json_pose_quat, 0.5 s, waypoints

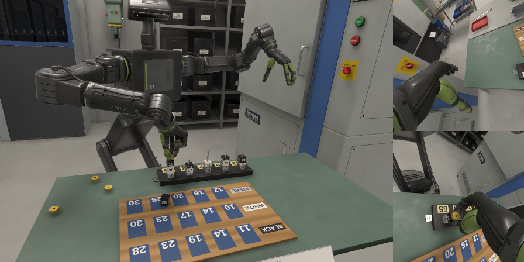R 399 -182 108, 0 0 -100, -41 91 -1, 18, tips 13 30 124, 23 64 125, 6 62 124, -10 40 63, -21 39 57. L 501 329 336, 0 0 -100, -100 0 0, 96, tips 15 12 123, 21 -106 124, 4 -106 125, -13 -107 122, -28 -104 102. Base. Camera 994 -674 480, -65 68 -34, 71 70 3
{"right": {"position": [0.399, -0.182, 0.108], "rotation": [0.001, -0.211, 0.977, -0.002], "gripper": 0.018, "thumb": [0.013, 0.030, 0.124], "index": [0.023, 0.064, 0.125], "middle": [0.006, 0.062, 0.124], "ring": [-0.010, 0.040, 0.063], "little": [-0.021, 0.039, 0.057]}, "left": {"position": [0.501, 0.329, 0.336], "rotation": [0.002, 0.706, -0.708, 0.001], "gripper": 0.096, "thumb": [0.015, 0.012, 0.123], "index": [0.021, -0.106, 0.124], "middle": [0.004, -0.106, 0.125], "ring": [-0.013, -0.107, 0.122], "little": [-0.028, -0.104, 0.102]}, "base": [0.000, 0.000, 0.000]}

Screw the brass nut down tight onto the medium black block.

{"right": {"position": [0.398, -0.183, 0.106], "rotation": [0.002, 0.233, 0.972, -0.004], "gripper": 0.003, "thumb": [0.018, 0.045, 0.119], "index": [0.022, 0.058, 0.123], "middle": [0.006, 0.058, 0.123], "ring": [-0.010, 0.041, 0.058], "little": [-0.021, 0.040, 0.053]}, "base": [0.000, 0.000, -0.001]}
